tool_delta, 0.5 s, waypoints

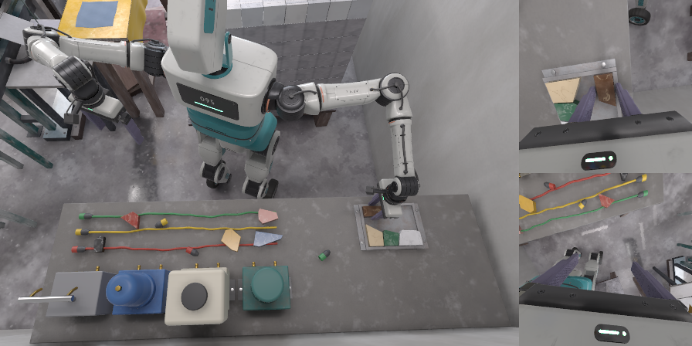R -421 795 480, 0 100 0, -93 0 37, 128. L 456 1091 318, 0 100 -1, -2 1 100, 48. Camera 1120, 1 92 40, 100 -2 0

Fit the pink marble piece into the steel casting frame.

R500499500 L512499471
